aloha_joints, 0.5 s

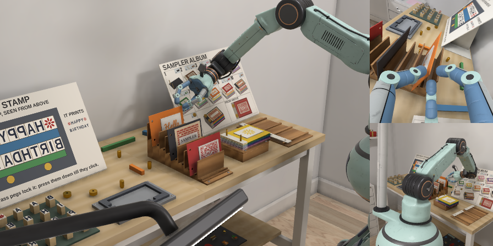R joints 2 51 76 76 70 -31, 613 201 161, 11 90 -41, 97 -20 -17, 18, tips 0 -17 146, 15 9 147, -15 8 146. Torso joints 276. Base. Camera -405 1675 821, 52 -77 -38, -82 -57 1
[0.042, 0.891, 1.330, 1.318, 1.224, -0.535, 0.13, 0.000, -0.017, 0.146, 0.015, 0.009, 0.147, -0.015, 0.008, 0.146, 0.276, 0.000, 0.000, 0.000]

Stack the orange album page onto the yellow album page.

[0.026, 0.910, 1.326, 1.333, 1.207, -0.547, 0.09, 0.000, -0.012, 0.146, 0.011, 0.007, 0.147, -0.011, 0.007, 0.146, 0.276, 0.000, 0.000, -0.001]
